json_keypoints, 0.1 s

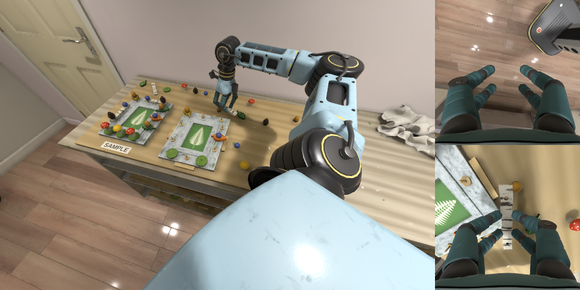R 435 -461 933, 0 0 -100, -2 -100 0, 14, tips 19 -16 130, 19 14 131, -19 14 131, -19 -16 131. L 311 400 970, 0 0 -100, -78 -63 0, 39, tips 19 27 131, 19 -28 131, -19 -28 131, -19 28 131. Base. Head -47 53. Camera 102 -54 1346, 41 -44 -80, -73 -68 0
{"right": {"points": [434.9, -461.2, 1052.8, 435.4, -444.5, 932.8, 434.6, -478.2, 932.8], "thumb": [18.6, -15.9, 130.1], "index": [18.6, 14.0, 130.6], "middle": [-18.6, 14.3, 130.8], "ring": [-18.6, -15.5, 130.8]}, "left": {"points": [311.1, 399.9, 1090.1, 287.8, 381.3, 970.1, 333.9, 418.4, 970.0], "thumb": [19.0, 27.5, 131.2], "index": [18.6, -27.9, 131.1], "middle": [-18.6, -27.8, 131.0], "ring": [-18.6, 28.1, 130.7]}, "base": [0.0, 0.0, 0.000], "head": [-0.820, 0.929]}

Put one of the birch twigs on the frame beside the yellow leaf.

{"right": {"points": [452.9, -424.5, 1052.5, 449.9, -415.1, 932.5, 455.8, -434.2, 932.6], "thumb": [18.6, -10.9, 128.5], "index": [18.6, 3.9, 126.6], "middle": [-18.6, 2.8, 126.3], "ring": [-18.6, -3.6, 126.3]}, "left": {"points": [311.1, 400.1, 1090.3, 287.7, 381.3, 970.4, 334.0, 418.6, 970.2], "thumb": [19.0, 27.7, 131.2], "index": [18.6, -28.1, 131.5], "middle": [-18.6, -27.4, 131.0], "ring": [-18.6, 28.2, 130.6]}}
